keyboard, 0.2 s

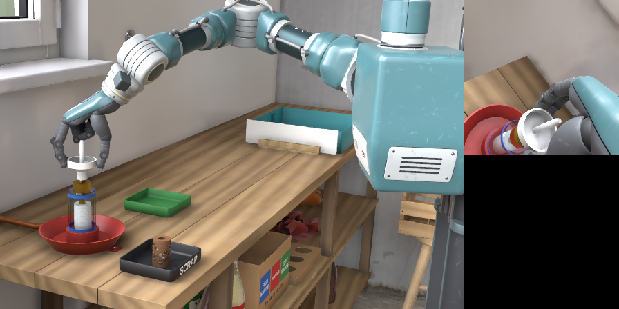R -266 336 1235, -2 100 1, -100 -2 2, 51, tips 15 15 124, 24 80 126, 6 81 126, -10 43 56, -22 42 51. Base. Camera 502, 1 25 97, 100 -4 0

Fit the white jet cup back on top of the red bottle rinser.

> z6 thumb 0 -4 0 index 0 4 0 middle 0 4 0 ring 0 -1 2 little 0 -1 2
